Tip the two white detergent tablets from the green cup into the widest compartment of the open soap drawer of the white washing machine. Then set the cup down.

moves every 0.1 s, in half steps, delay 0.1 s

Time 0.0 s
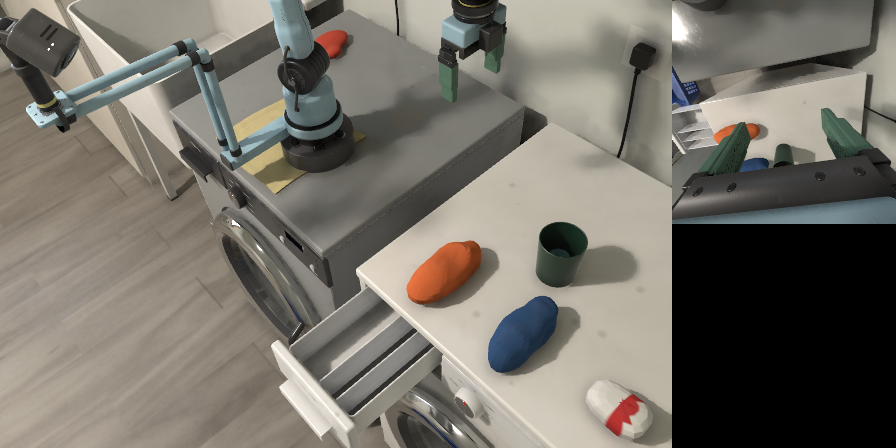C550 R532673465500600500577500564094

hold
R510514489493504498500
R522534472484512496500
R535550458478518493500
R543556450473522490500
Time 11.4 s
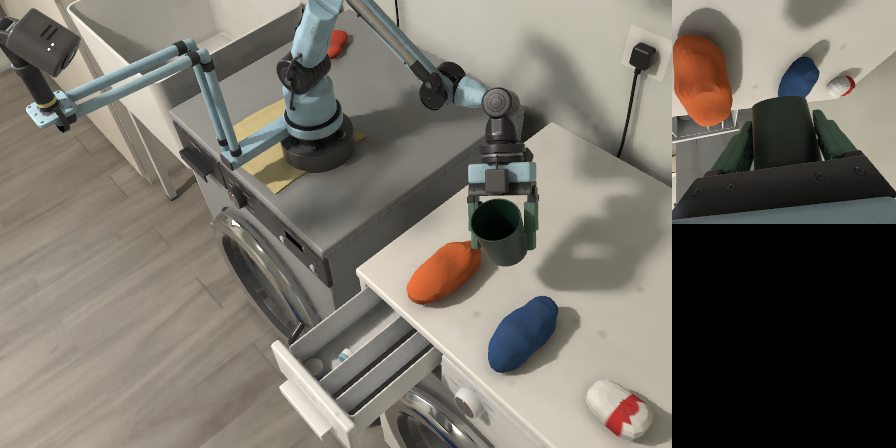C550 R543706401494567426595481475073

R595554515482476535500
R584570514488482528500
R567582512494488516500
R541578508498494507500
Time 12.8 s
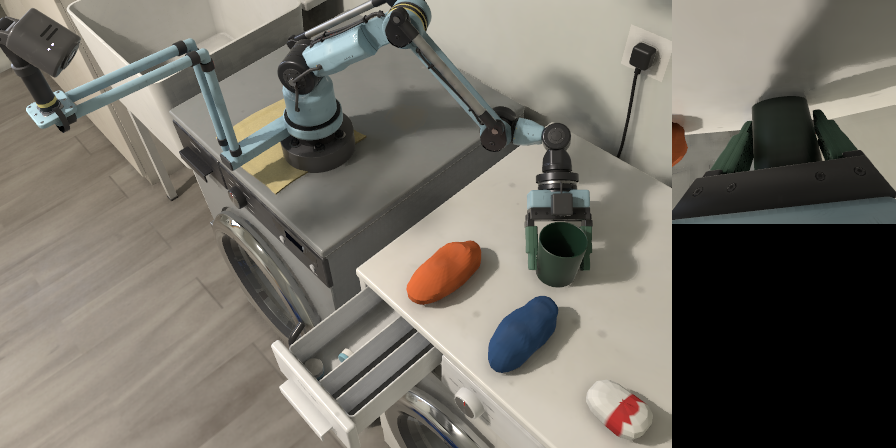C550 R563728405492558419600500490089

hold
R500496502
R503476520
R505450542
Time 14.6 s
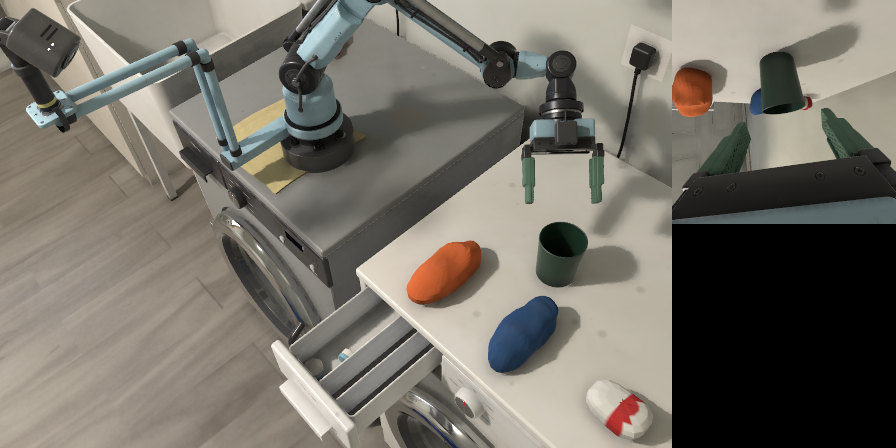C550 R565703421492558419600500490094

done
